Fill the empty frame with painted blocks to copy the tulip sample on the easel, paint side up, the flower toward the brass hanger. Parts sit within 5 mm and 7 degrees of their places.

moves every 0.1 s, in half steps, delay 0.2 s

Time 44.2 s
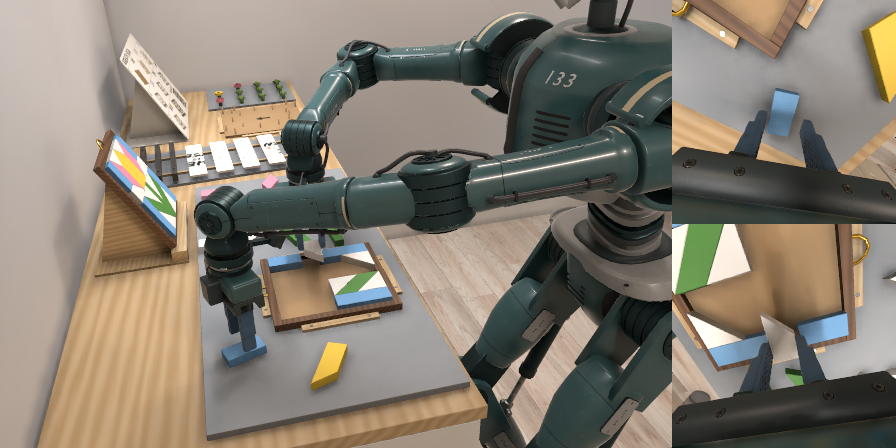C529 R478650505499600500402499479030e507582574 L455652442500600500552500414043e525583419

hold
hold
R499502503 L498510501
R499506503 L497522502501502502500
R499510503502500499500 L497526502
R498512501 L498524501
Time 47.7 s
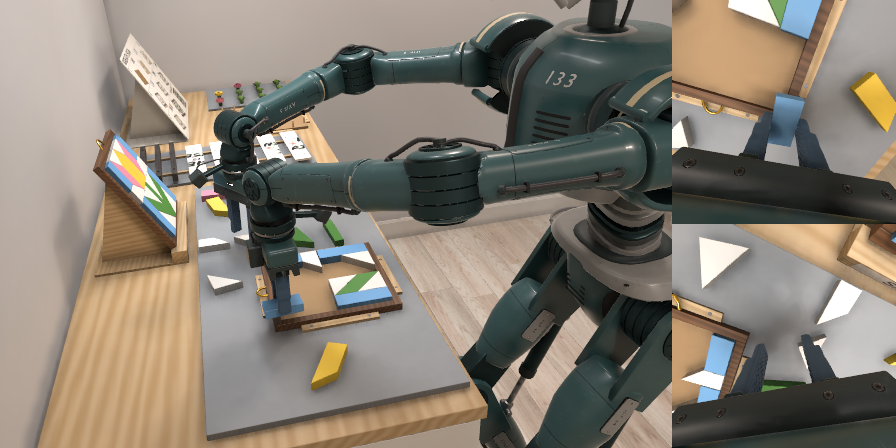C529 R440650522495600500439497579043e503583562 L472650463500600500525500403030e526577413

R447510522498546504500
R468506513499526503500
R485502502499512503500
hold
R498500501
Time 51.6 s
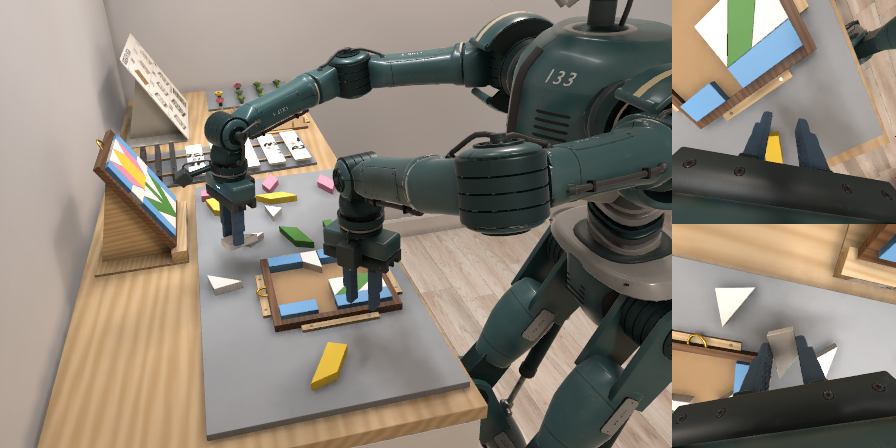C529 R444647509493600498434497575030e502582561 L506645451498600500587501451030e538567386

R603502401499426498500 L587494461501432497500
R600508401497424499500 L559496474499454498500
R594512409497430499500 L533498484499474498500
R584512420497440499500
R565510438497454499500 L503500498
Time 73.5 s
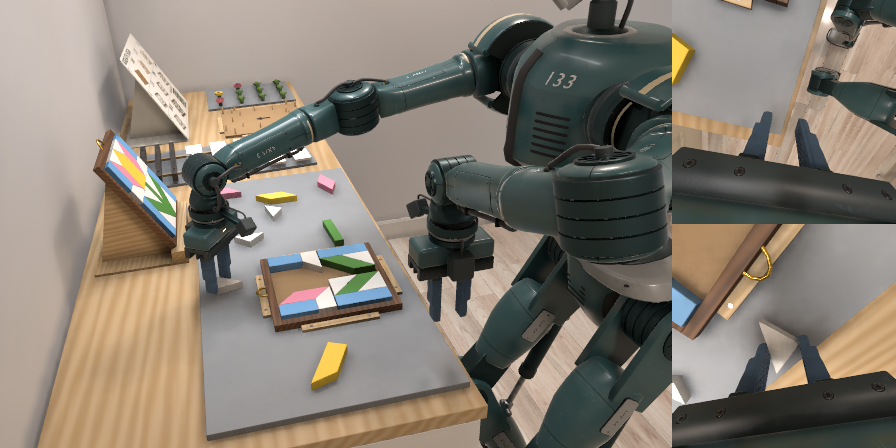C529 R437657488497600500465499406036e502589525 L533642438499600500597501524030e554565369

R507456500
R518458503500502500500
R539470506502504499500
R560482509501506497500
R580490511499510498500e497478585
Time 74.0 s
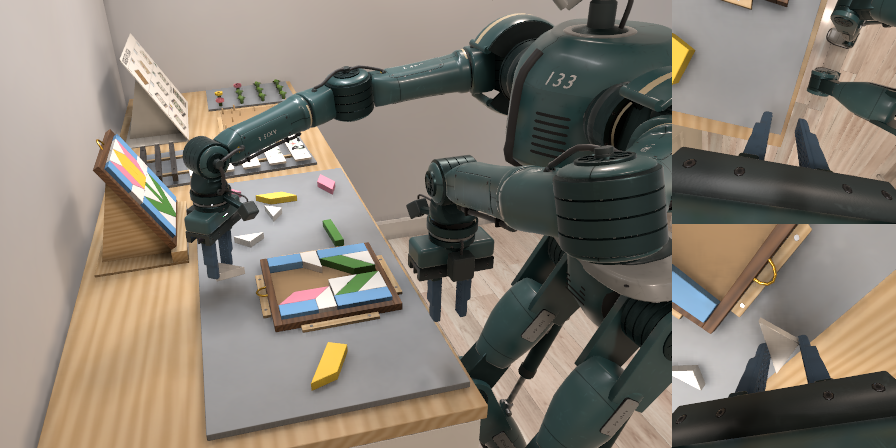C529 R441648488496600501464499407036e500583536 L533642438499600500597501524030e554565369

R600494512499512498500
R617500513499514498500
R626510515501514497500
R623510514501514497500 L500500500
R609512511501514497500
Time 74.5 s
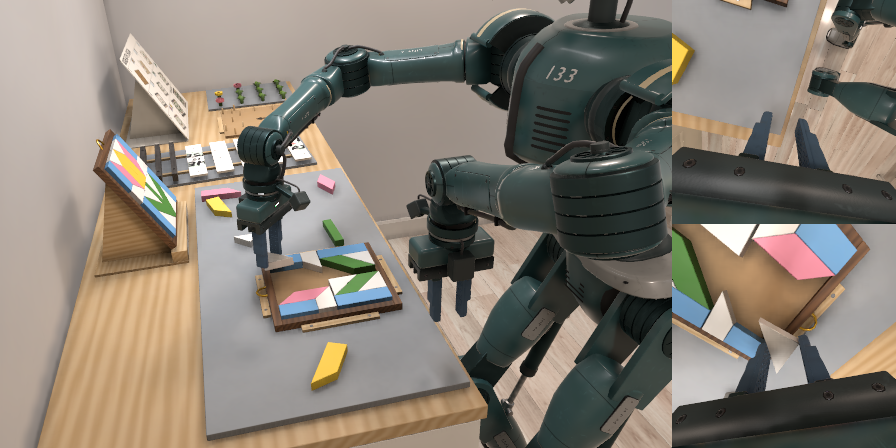C529 R467648492496600500454499411036e501579558 L533642438499600500597501524030e554564369

R589512510501512497500
R561510506
R535506503502504499500e500496504
R515502502
hold
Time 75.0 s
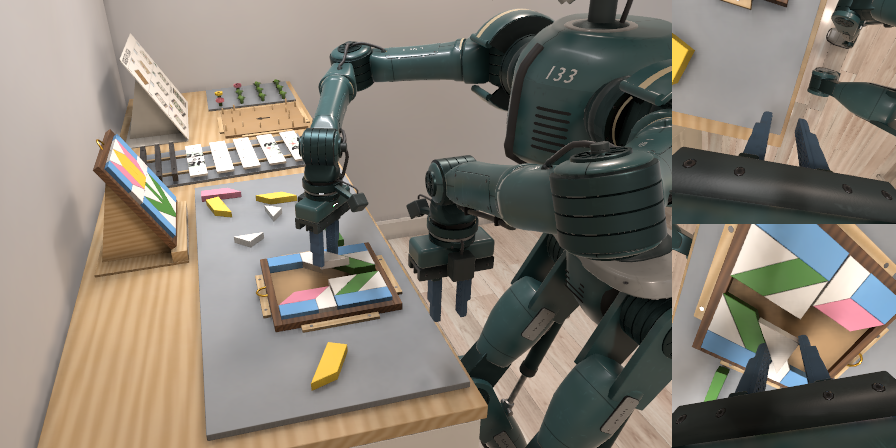C529 R488650494497600501447499415036e503579565 L533643438499600500597501524030e554564369

hold
hold
R498506501498500501500
R498512501 L500500500
R499514503
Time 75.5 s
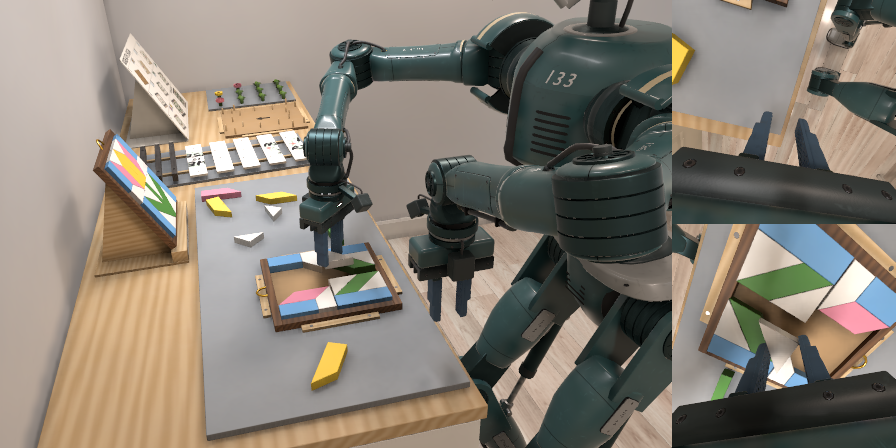C529 R488650494497600501447499415036e503579565 L533642438499600500597501524030e554564369

R500512500
R500514500
R500516500
R501512502
R501506502498500501500
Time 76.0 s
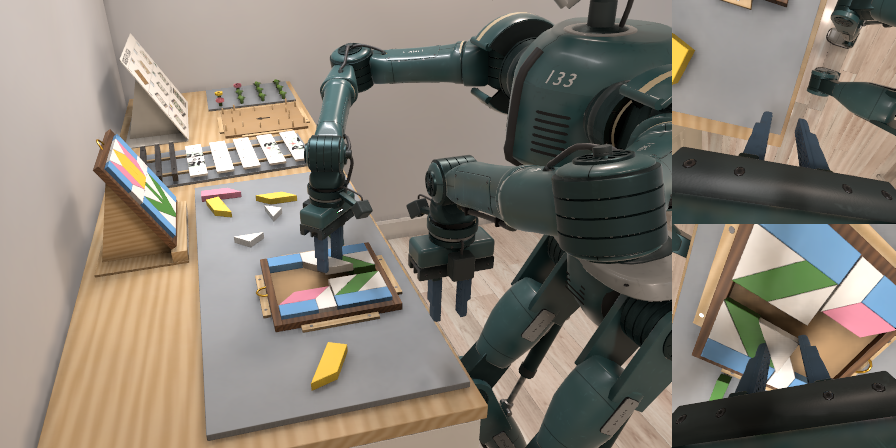C529 R488654494497600501447499415036e504581565 L533642438499600500597501524030e554564369

hold
R499502503
hold
hold
hold
R500502500500500500510
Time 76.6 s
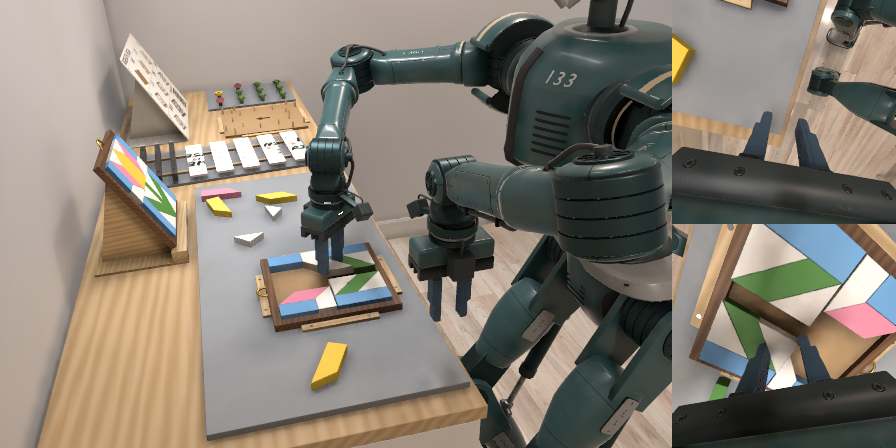C529 R488655495496600500447498415036e504582566 L533642438499600500597501524030e554564369

R500502500500500500509
hold
R501502502
R501494502
R501478502
R495468503500508500500
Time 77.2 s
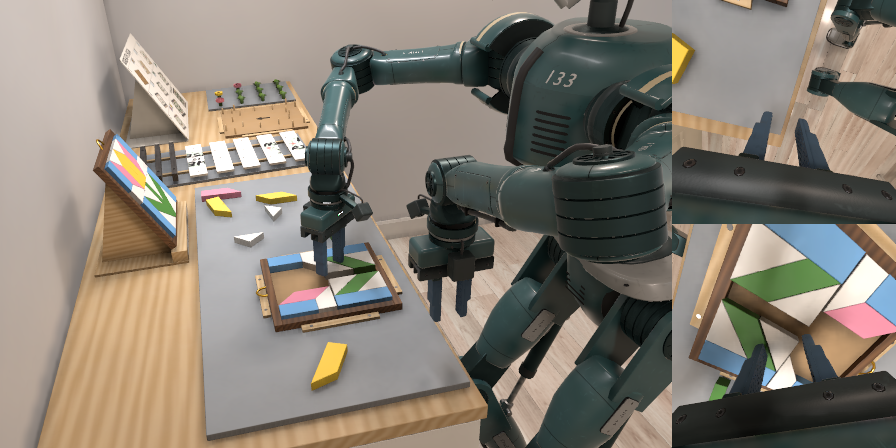C529 R488655495497600500447498415045e504581566 L533642438499600500597501524030e554564369

R486470511500522500500
R470482524499546498497
R454492536499570498500
R445498547499588498500
R440500550499598498500
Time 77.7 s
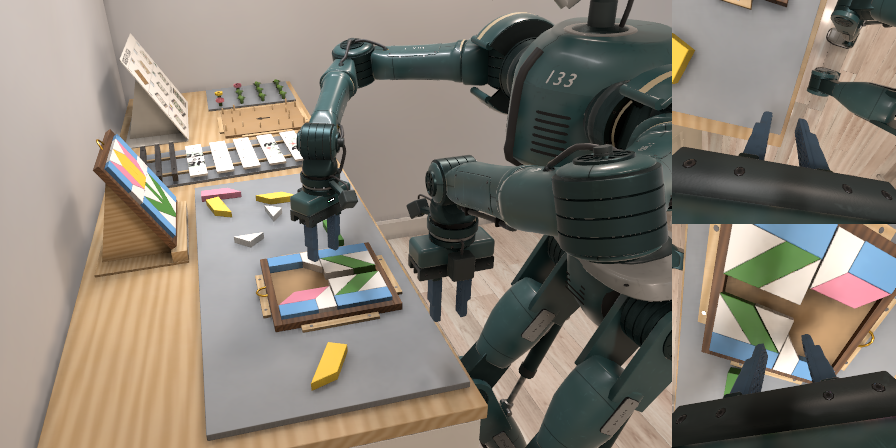C529 R482649499497600500423498436042e505579570 L533642438499600500597501524030e554564369

R435500554499604498500e508496521
R435500554499604498500
R435500554499604498500
R436500555499604498500
R436504555499606498500
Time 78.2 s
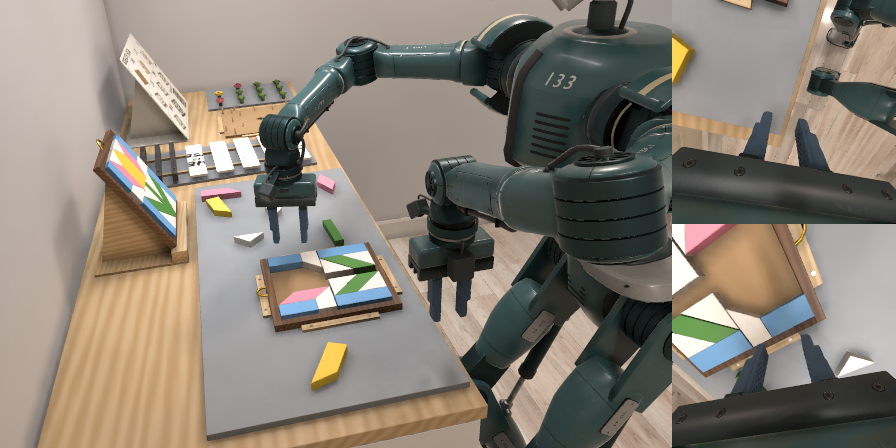C529 R466649513500600501403499524042e507579574 L533642438499600500597501524030e554565369

R435508554499606498500
R439512549501598497500
R447516543502584499500
R458514534501566502500
R472508523501544502500
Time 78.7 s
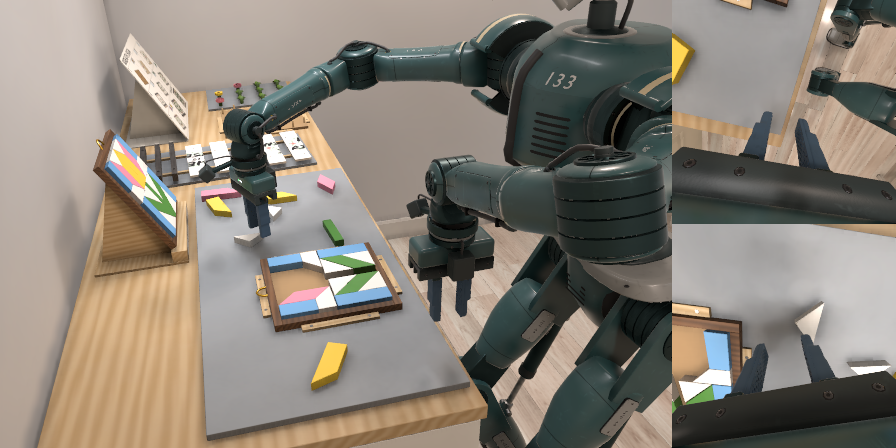C529 R450651527502600500458501591042e506582573 L533642438499600500597501524030e554565369

R484504512500524500500
R493502504500510500500
hold
hold
R501508502501498502500
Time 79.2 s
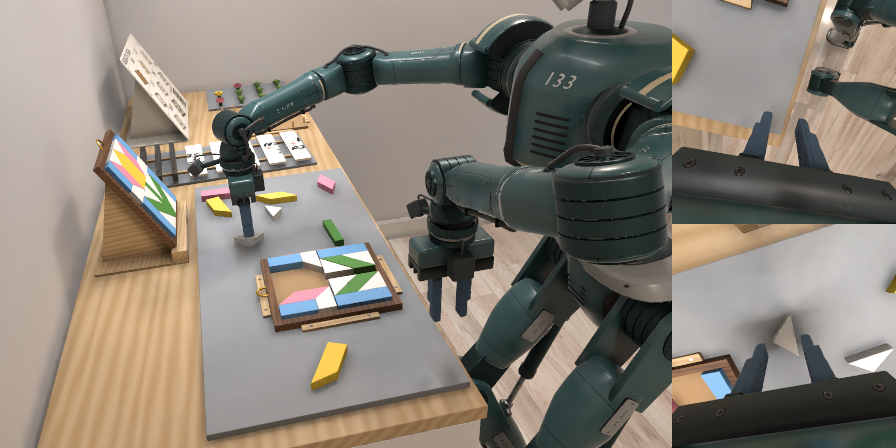C529 R446652530501600500480501598042e506583572 L533642438499600500597501524030e554565369

R501518502502498503500
R503524501
R500522500
R500514500
R500508500
hold
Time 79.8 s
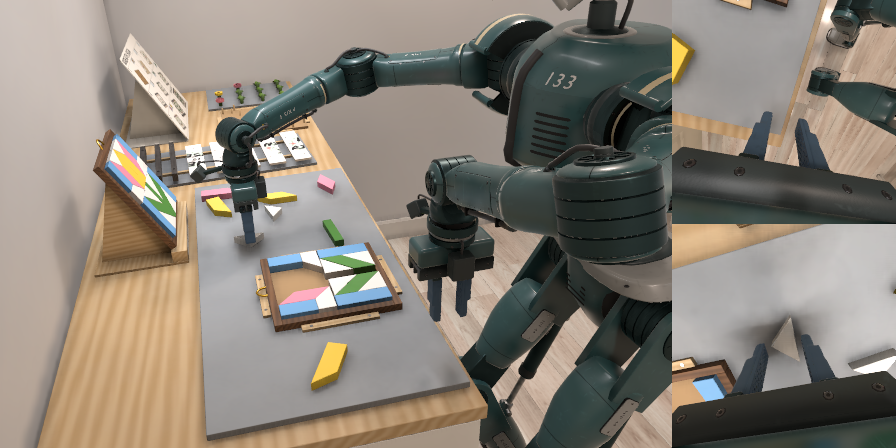C529 R446657530500600501479499598042e506585571 L533642438499600500597501524030e554565369

hold
R500500500502500499460
R500500500502500499460
R500500500500500500460
hold
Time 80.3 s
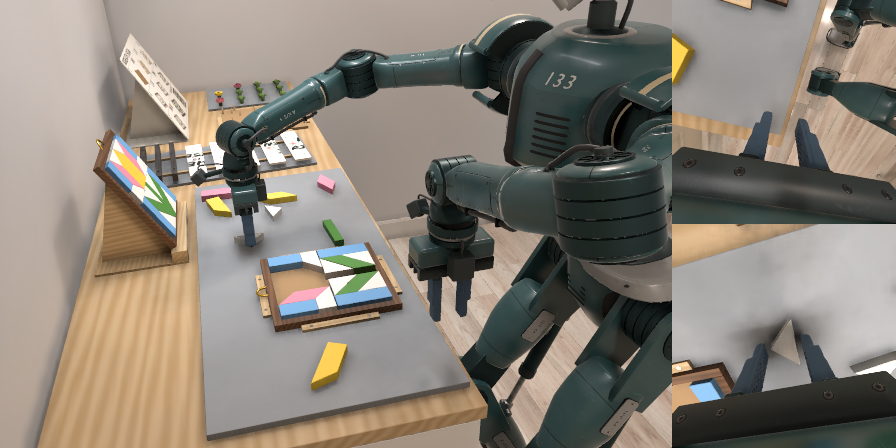C529 R446657530500600501479499598036e506585571 L533642438499600500597501524030e554565369

hold
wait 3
R500484500
R501468497
R504456491500494500500
R509458480500482500500e496474498
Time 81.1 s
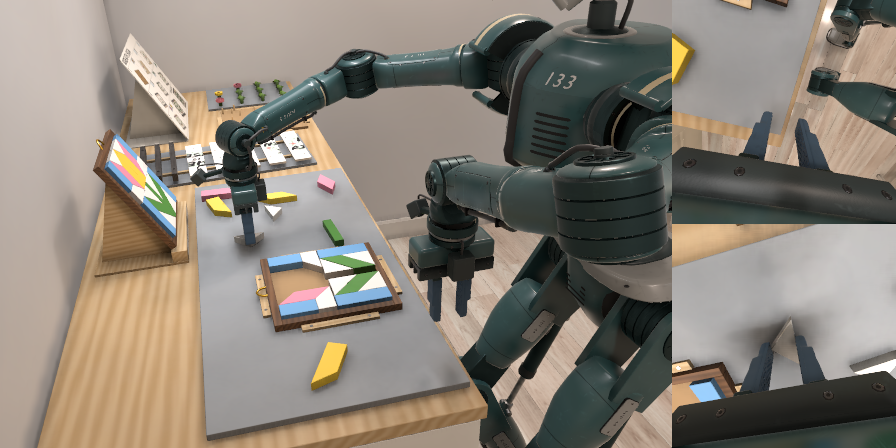C529 R446655530500600501479499598029e506584572 L533642438499600500597501524030e554565369

R521468451500458500500
R534482419500432500500
R546494390500408500500
R553498371500392500500
R556504365498388501500
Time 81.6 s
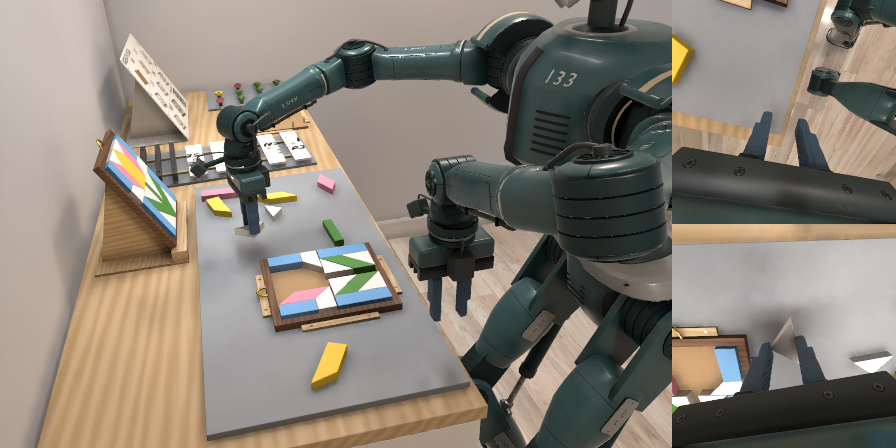C529 R451648517500600501445499583029e504580567 L533642438499600500597501524030e554564369

R555508367498390501500
R551512382498400501500
R544512401500416500500
R531508430500440500500
R517504456500462500500
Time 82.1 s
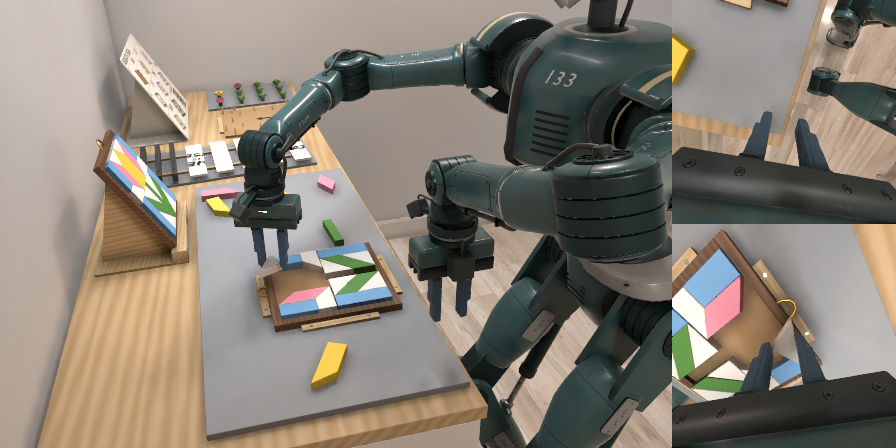C529 R465649484499600500400499502029e500582548 L533642438499600500597501524030e554564369

R507502481497482499500
hold
R500500500
hold
hold
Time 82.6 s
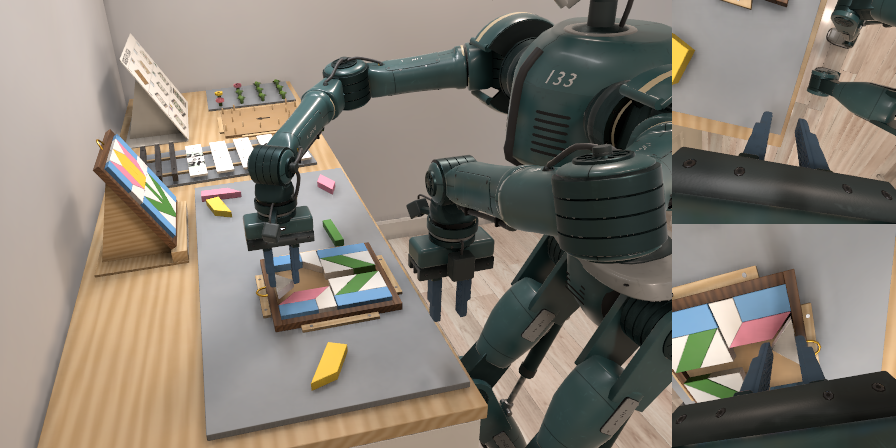C529 R468650476499600499402499478029e500583544 L533642438499600500597501524030e554564369

R500500500501500502500
R501502502503500501500
R499506503
R499510503502500499500
R498512501
R500514500
